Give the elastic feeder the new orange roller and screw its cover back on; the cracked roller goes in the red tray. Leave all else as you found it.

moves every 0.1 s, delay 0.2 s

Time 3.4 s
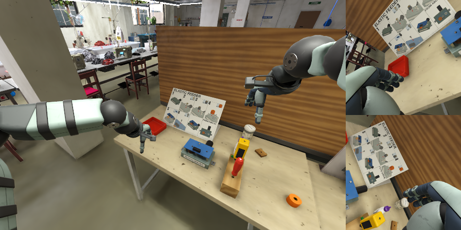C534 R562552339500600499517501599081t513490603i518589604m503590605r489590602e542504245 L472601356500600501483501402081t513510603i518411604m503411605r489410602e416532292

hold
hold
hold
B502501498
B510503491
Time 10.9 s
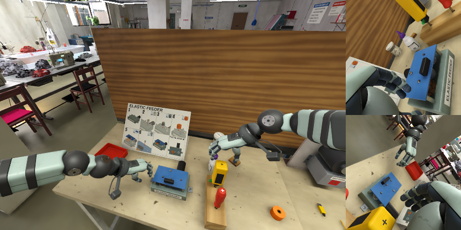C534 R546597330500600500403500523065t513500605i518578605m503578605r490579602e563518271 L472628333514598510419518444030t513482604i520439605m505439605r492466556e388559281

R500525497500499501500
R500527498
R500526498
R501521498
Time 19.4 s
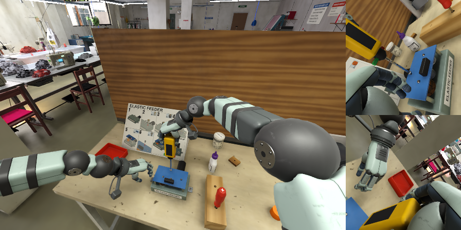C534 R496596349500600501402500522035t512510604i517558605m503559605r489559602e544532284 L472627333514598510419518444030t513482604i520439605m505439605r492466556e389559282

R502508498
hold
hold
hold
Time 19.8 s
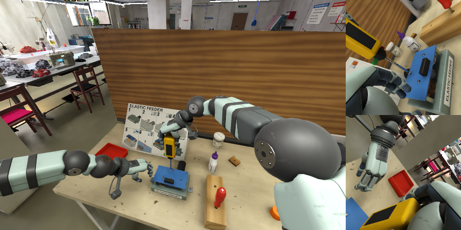C534 R496596349500600501402500522035t512510604i517558605m503559605r489559602e544532284 L472627333514598510419518444030t513482604i520439605m505439605r492466556e389559282

hold
hold
Re504502502
R501508499e510500502
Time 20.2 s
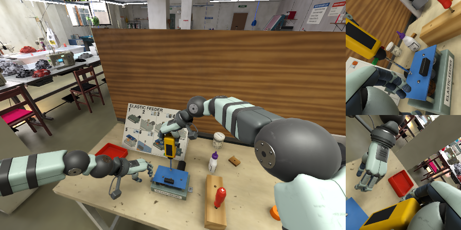C534 R496596349500600501402500522035t512510604i517558605m503559605r489559602e544532284 L472627333514598510419518444030t513482604i520439605m505439605r492466556e389559282

R502508499499501500500e514500502
Re515501502
Re515502503
Re515503504
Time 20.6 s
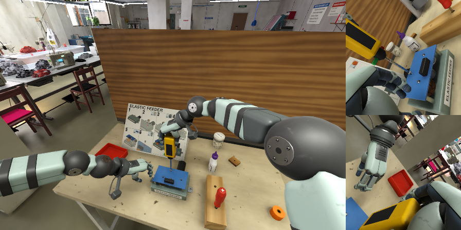C534 R496596349500600501403500523035t512510604i517558605m503559605r489559602e547531283 L472628333514598510419518444030t513482604i520439605m505439605r492466556e389559282

Re514505505
Re514507505
R502506498
R502502498
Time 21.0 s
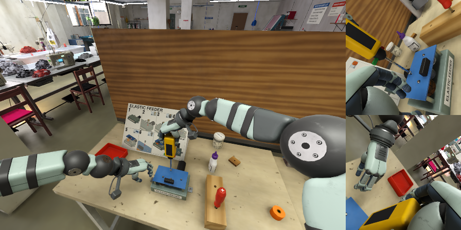C534 R496596349500600501403500523035t512510604i517558605m503559605r489559602e553531284 L472627333514598510419518444030t513482604i520439605m505439605r492466556e389559282

R501496498 L503499500500499500500
R501489498 L507499499500495500500
R503481497 L513498499499490501500
R509474494 L519496498499486501500
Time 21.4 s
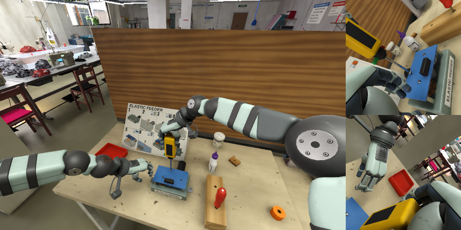C534 R496595348501600500403501522036t512511604i517559605m503559605r489559602e556531283 L473627333514598510420518443030t513482604i520439605m505439605r492466556e389559281

R518473491500499501500 L522496499499484501500e525484524
R531477488 L524496499499483501500e532482527
R541482486500499500500e529488486 L523497500499482502500e539479528
R547484484500498500500 L523497500499482501500
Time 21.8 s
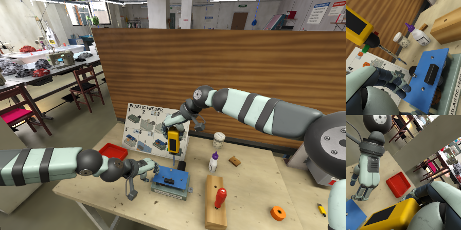C534 R501585346500600500402500522036t512511604i517559605m503559605r489559602e559527280 L480627333511599511433515427030t513482604i520439605m505439605r492466556e396553288

R549484482500498500500 L523497500499482501500
R550485481 L523496500499482501500
R549484482500498500500 L522498500500482501500
R549484482 L521506500500484500500
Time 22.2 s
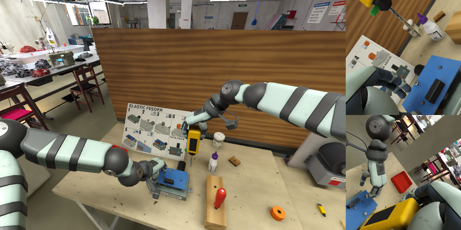C534 R520579340500600500402500520036t512511604i517559605m503559605r489559602e571521271 L489626334506599511453513412030t513482604i520439605m505439605r492466556e414543299

R549484482500498499500 L517513500499487500500
R547485482500498499500 L509515499499492500500
R547484482 L502512499
R546485483500499500500 L499506498
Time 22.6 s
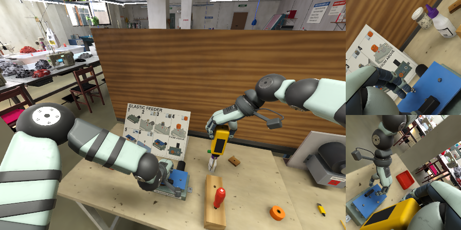C534 R541573333500600500401500517036t512511604i517559605m503559605r489559602e582518262 L496629334503599511472512405030t513482604i520439605m505439605r492466556e437538305

R546484483500498500500
R547484482
R545486483500498499500
R541487485
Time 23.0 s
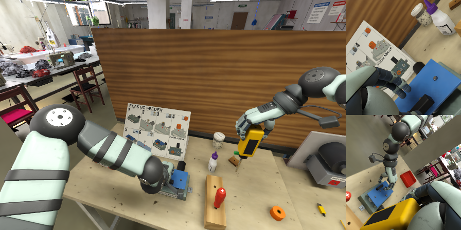C534 R561567326499600500401499515036t512511604i517559605m503559605r489559602e591517252 L497631334503599511474512404030t513482604i520439605m505439605r492466556e441539306

R533489488
R522491491
R513494494
R504496496500499500500
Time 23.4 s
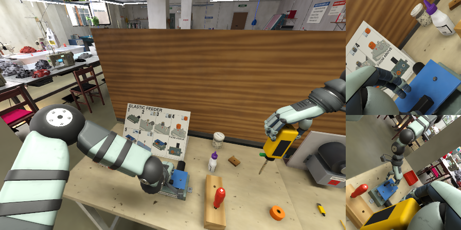C534 R578562321500600500401500514036t512511604i517559605m503559605r489559602e596518247 L496631334503599511474512404030t513482604i520439605m505439605r492466556e441539306

R500498498
hold
R498499499500500499500
hold
